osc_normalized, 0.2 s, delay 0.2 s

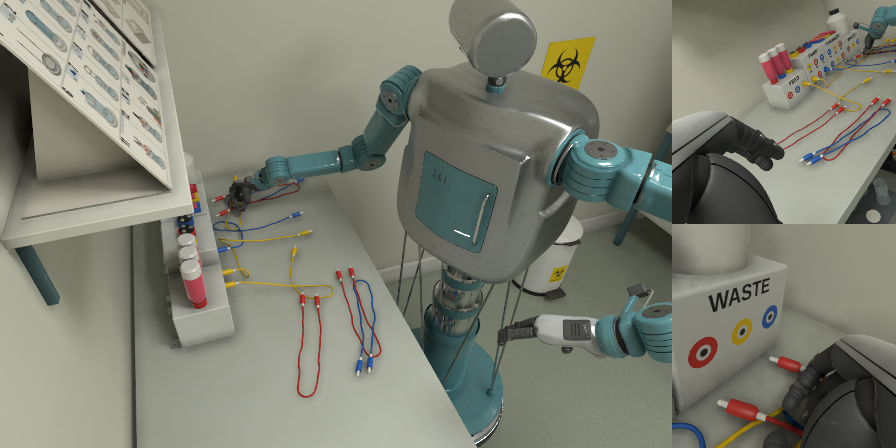R 347 -652 25, 52 -8 -85, -15 -99 0, 11, tips 18 28 106, 18 66 108, 6 43 74. L 292 327 250, -18 -34 -92, -64 75 -15, 96, tips 15 12 123, 21 -106 124, 4 -106 125. Base. Camera 920 491 978, -51 -58 -64, -75 66 0

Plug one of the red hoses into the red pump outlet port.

[0.031, -0.054, -0.011, 0.000, 0.000, 0.022, 0.75, 0.000, 0.000, 0.000, 0.000, 0.000, 0.000, 0.000, 0.000, 0.000, 0.000, 0.000, 0.000, 0.000, 0.000, 0.000, -1.00, 0.000, 0.000, 0.000, 0.000, 0.000, 0.000, 0.000, 0.000, 0.000, 0.000, 0.000, 0.000]
